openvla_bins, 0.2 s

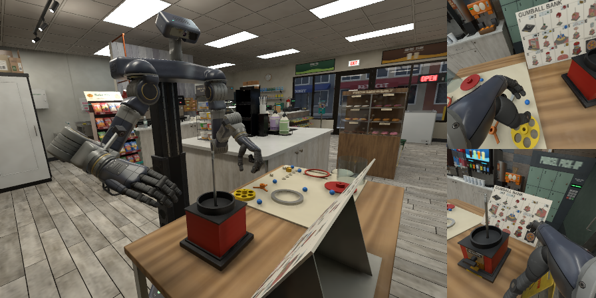R -160 120 506, 50 75 43, 77 -16 -62, 96, tips 15 -33 110, 21 126 110, 4 127 112, -12 127 108, -30 122 87. L 98 81 833, -16 98 -11, -85 -8 51, 37, tips 15 -21 124, 23 -73 125, 6 -74 125, -10 -40 66, -21 -39 59. Base. Camera 1314, -4 -97 -22

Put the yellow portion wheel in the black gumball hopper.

128 128 128 128 128 128 255 128 128 128 128 128 128 128 128 128 128 128 128 128 128 128 131 140 160 131 127 125 106 128 128 128 128 128 128 128 128 128 128 128 128 128 128 128 128 128 128
